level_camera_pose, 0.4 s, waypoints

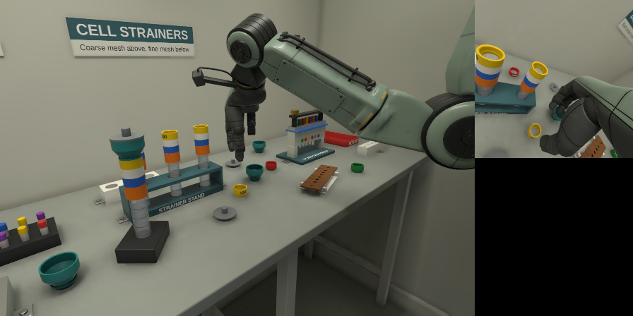R -4 189 611, 0 100 0, -10 0 99, 55, tips 19 19 148, 31 93 150, 8 93 150, -13 48 79. Base. Camera 320, -1 33 94, 100 3 0
R499547403500600500490500599055t500500500i500500500m500500500r500500500 B500500500

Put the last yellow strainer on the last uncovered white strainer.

R499568406500600500488500599055t500501500i500499500
